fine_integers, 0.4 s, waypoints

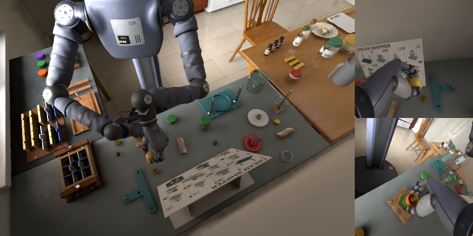R 416 -13 807, 0 0 -100, -70 72 0, 31, tips 14 23 124, 24 69 125, 6 69 125, -10 40 64, -21 39 57. L 609 74 992, 29 -31 -91, -72 -69 0, 24, tips 15 -25 124, 24 -63 125, 6 -65 125, -10 -43 56, -22 -42 51. Base. Camera 835 191 1655, -50 -1 -86, 5 100 -4
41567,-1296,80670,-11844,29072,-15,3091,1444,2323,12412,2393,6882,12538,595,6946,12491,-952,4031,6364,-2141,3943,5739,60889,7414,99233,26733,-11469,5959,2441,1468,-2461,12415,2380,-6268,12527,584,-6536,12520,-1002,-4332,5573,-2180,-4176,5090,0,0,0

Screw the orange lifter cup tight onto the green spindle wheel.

41583,-1308,80413,-783,31405,-63,1591,1665,3967,12026,2284,5920,12337,623,6193,12299,-948,4028,5946,-2051,3992,5467,60892,7359,99249,26739,-11472,5955,951,1634,-3904,12078,2249,-5480,12278,574,-5897,12292,-1015,-4361,5554,-2140,-4175,5088,1,-1,-2
